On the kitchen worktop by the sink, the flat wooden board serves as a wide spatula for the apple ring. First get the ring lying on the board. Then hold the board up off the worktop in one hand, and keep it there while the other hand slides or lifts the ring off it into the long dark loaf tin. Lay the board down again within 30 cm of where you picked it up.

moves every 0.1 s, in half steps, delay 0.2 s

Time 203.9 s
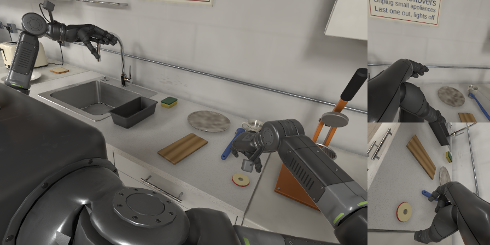C530 R558609381534590527438500578049t515502625i515588625m506544574r490540566l479539560e572570276 L430543455581559496468537413096t515512623i521394624m504394625r487393622l472396602e365590397

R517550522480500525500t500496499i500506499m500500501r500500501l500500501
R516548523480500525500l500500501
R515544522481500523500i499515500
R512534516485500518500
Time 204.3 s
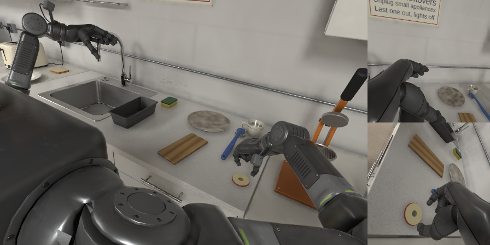C530 R562621386514598511437500578027t516517624i516575624m506544572r490540564l479540558e570574287 L430543455581559496468537413096t515512623i521394624m504394625r487393622l472396602e365590397

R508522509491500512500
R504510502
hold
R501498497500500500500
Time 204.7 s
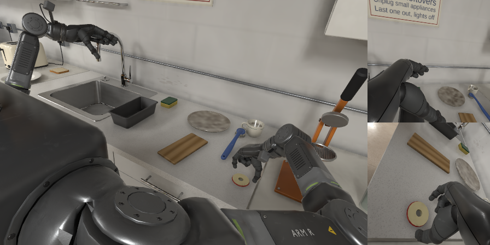C530 R563629390501600500437500578047t515504624i515590624m506544574r490541566l479539559e567577297 L430543456581559496468537413096t515512623i521394624m504394625r487393622l472396602e365590397

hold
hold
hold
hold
